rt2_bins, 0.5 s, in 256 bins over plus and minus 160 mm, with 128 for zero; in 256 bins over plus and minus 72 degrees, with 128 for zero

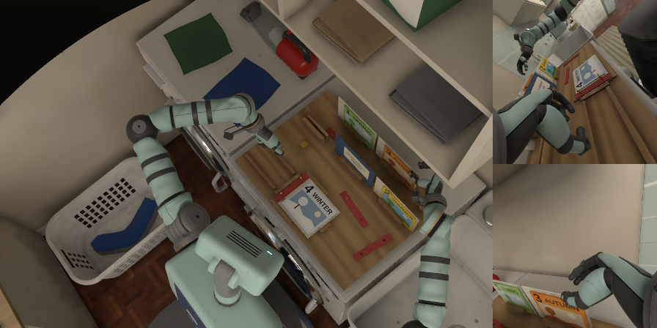R 700 -24 1028, 2 85 -53, 100 -1 2, 22, tips 12 22 104, 17 56 105, 3 57 105. L 442 326 944, 0 0 -100, -33 94 0, 17, tips 14 -19 91, 14 -61 92, 5 -36 62. Base. Camera 144 -268 2485, 13 36 -92, 78 -61 -13

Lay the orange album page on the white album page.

0 129 128 116 128 128 128 186 128 128 128 128 128 128 128 128 128 128 128 128 128 128 128 200 128 128 128 128 128 128 128 128 128 128 128 128
